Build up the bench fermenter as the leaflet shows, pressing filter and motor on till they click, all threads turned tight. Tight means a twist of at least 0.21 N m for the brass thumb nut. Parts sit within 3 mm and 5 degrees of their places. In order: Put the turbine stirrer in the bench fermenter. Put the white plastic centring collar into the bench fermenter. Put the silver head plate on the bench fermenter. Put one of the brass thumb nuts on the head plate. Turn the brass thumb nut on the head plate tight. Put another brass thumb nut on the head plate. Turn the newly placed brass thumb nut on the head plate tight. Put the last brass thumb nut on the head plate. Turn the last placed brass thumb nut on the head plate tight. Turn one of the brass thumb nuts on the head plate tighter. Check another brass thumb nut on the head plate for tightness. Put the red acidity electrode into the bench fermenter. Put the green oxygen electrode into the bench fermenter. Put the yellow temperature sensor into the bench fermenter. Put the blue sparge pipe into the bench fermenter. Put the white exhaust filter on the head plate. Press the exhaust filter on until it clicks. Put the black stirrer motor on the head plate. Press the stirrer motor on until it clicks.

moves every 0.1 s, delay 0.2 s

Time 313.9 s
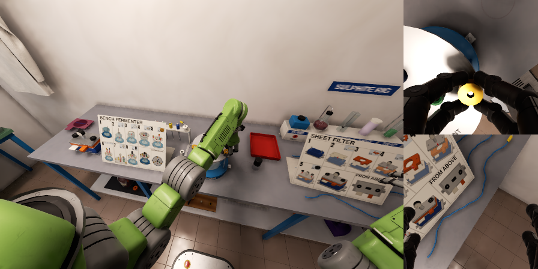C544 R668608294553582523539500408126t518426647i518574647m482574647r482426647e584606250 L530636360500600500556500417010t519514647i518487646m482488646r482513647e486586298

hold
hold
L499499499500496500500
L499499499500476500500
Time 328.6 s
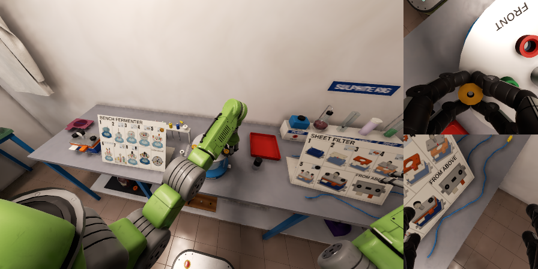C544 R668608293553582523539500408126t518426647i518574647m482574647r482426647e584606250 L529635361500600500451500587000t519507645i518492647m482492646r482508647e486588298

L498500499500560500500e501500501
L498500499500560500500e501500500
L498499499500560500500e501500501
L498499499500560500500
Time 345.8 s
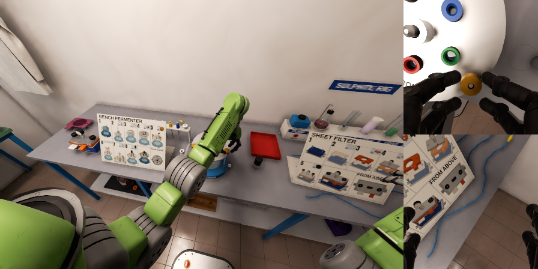C544 R668606294553582523539500408126t518426647i518574647m482574647r482426647e583603250 L530629360500600500596500529022t518519646i518481646m482481647r482519646e487587299

L499499499500443500500e501498500
L499500499500442500500e501501501
L499499499500442500500e501500501
L499502499500455500500
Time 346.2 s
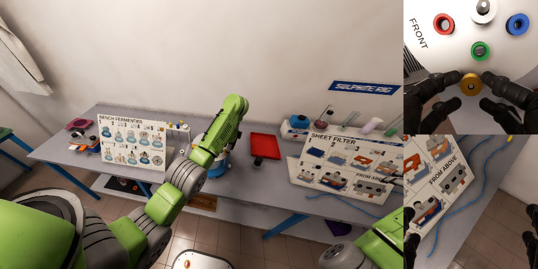C544 R668607294553582523539500408126t518426647i518574647m482574647r482426647e583604249 L530630360500600500532500595022t518519646i518481646m482481647r482519646e487589300

L498506499500478500500
L498510499500494500500
L498511499
L499509499
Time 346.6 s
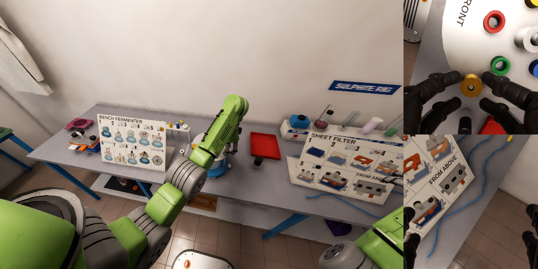C544 R668607294553582523539500408126t518426647i518574647m482574647r482426647e583604249 L530632360500600500480500598022t518519646i518481646m482481647r482519646e487592300

hold
hold
hold
Lt500496500i500504500m500505500r500496500
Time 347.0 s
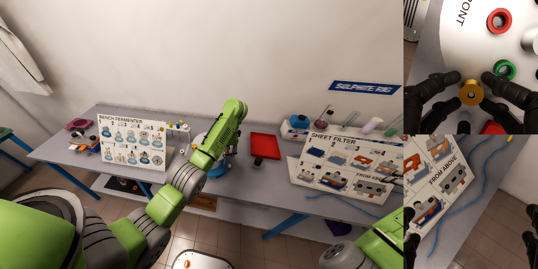C544 R668607294553582523539500408126t518426647i518574647m482574647r482426647e583604250 L530635360500600500480500598022t518519646i518481646m482481647r482519646e487593300

hold
Li500504500m500505500r500496500
Lt500496500i500505500m500505500r500496500
Lt500496500m500505500r500496500
Li500505500r500496500
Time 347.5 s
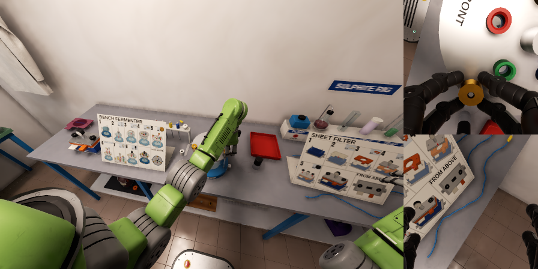C544 R668607294553582523539500408126t518426647i518574647m482574647r482426647e583604249 L530635360500600500480500598013t518514646i518485646m482486647r482515646e487593300

Lt500496498i500508497m500509496r500492497
Lt500485492i500522488m500524487r500478488
Lt500476486i500533478m500535476r500467478
Lt500480489i500528482m500529481r500471482
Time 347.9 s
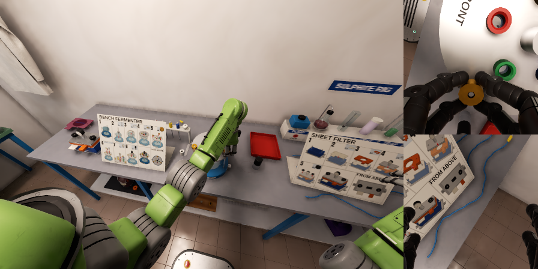C544 R668607294553582523539500408126t518426647i518574647m482574647r482426647e583604249 L530635360500600500480500598004t519511646i518491645m482491646r482510645e487593300

Lt499485492i500526484m500525484r500473484
Lt499492495i500523486m500521487r500475485
Lt498494497i500520488m500516490r500479488
Lt498496498i500518490m500514492r500481490
L498497500500512500500t498497498i500516491m500512493r500483491
L498498500500533500500t499497498i500515492m500511494r500484492
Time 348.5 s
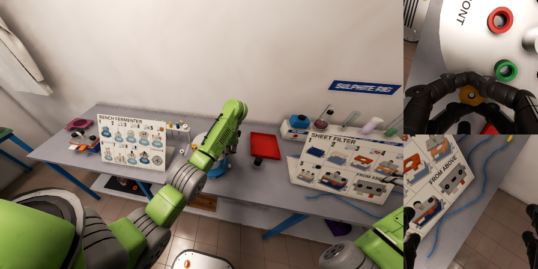C544 R668607293553582523539500408126t518426647i518574647m482574647r482426647e583604249 L530635360500600500480500598000t520501641i518495643m482500642r482507644e487594299

L498498500501548500500t499499499i500514493m500509495r500485492
L498498500501554500500t499501500i500514493m500508495r500485493
L498498500500543500500t498502501i500514493m500507496r500485493
L498498500500523500500t498500501i500517492m500508496r500482492
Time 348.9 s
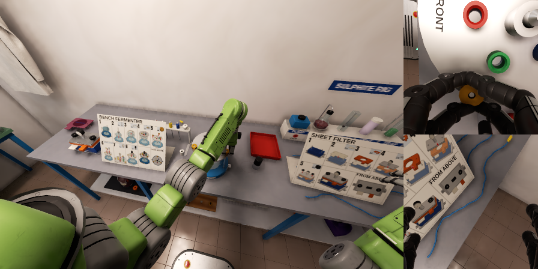C544 R668607294553582523539500408126t518426647i518574647m482574647r482426647e583604250 L530635360500600500519500598000t520499640i518492644m482501642r482509644e486592299

Li500517493
Lm500507497r500481492
Lt497503502i500517493m500505498r500482493
Lt499504503i500515494m500503499r500485494
